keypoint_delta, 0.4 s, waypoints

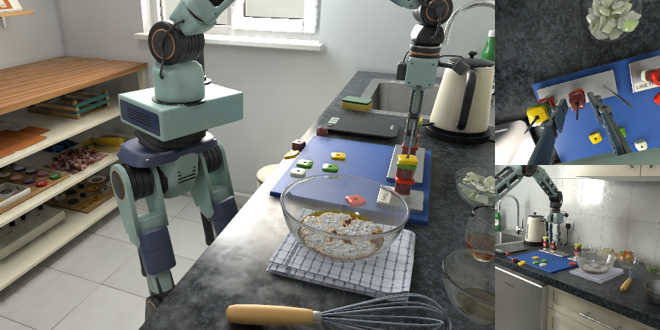R 388 348 957, 0 100 0, -38 0 -93, 48. Base. Camera 442, 0 41 91, 100 0 0

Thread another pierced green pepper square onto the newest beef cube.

R470495510500500500500500500
